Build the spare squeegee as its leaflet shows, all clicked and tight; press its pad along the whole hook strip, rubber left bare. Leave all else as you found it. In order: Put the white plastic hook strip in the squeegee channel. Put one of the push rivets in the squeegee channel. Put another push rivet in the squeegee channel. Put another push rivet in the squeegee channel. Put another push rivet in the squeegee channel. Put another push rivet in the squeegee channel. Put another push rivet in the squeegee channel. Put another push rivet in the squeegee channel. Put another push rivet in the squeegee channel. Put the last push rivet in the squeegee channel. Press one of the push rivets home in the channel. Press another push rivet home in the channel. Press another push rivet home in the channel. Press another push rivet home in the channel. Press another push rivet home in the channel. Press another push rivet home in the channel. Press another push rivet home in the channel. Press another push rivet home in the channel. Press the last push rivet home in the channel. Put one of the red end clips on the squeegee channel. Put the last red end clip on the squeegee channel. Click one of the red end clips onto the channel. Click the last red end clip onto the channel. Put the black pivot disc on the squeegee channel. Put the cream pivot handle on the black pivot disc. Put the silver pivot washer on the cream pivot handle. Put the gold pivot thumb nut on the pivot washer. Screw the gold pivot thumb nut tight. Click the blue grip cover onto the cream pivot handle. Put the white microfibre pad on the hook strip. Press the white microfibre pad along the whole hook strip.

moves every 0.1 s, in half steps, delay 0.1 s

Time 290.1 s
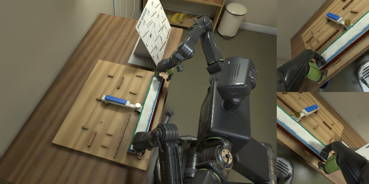C553 R545722442517598496403518519017t516532622i523565624m506564624r490540564l479539558e598682506 L517722344518598493592481464017t516467622i523435624m506436624r490460564l479461558e541697268

Rt499493502i501504501 Li501496501r500500502
R501500502m500504502 L500498500
R499490503i501504502 L500488500i501497501m500498501
R498482495i501505501m500504501 L499480503i501497501m500498501
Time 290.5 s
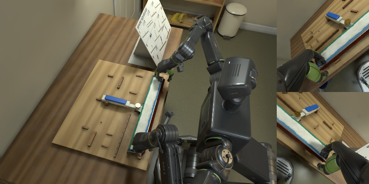C553 R545722442517598496403517519026t515525624i523566625m506567625r490540566l479539559e598682506 L517722344517598493592481464026t515474624i524433625m506433625r490460566l478461560e541697268

R489480466m500502500 L501484508
R480484435i500500499m500499500 L503492512i499500500
R474488417i500498500e433448444 L503496512i499501500
R475494415m500499500e435452439 L504498514m500501500
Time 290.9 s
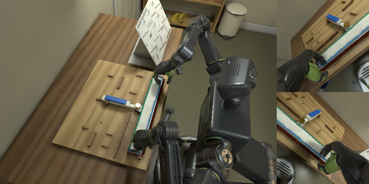C553 R542718433517598496403518519029t515525624i524570625m506569626r490540566l479539559e591677501 L517719346517598493592481464028t515474624i524431626m506431625r490460566l478461560e539695269

R476498417e438460436 L507498515
R477502418e439468433 L505500515
R477506418e441474432 L505500515
R479510424e448480433 L504502514
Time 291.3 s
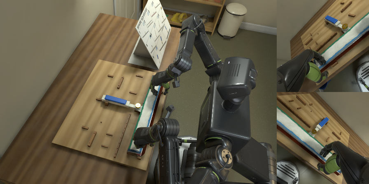C553 R536719414517598497403518519028t515525624i524568626m506569626r490540566l479539559e577668487 L518719349517598493592481464027t515474624i523432626m506432625r490460566l478461560e537694271

R488514453 L504506509
R496516486 L502512505
R502514504 L502512504
R502510505 L501510502
